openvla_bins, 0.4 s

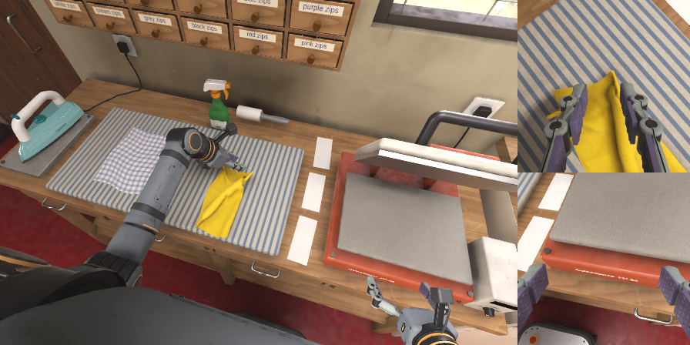R 306 246 582, 5 -31 95, 99 11 -2, 106. L -69 -31 815, 47 18 86, 58 67 -46, 34. Camera 1589, 0 -56 -83

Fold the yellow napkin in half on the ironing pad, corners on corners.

128 128 128 128 128 128 255 146 140 156 127 125 123 82
